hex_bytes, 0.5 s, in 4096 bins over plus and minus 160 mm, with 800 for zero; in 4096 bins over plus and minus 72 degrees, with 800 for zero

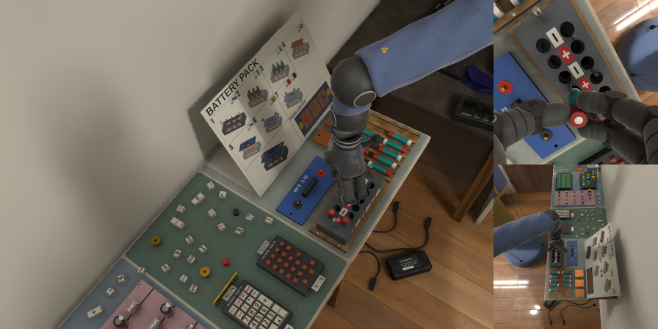R 143 992 566, 2 100 -8, 30 -9 -95, 5, tips 0 -16 159, 15 10 160, -15 13 160. Base. Camera 1092, -8 83 55, 100 9 0

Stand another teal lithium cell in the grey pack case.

7FB808814800800800FFF80080080080080D800800800800800800800
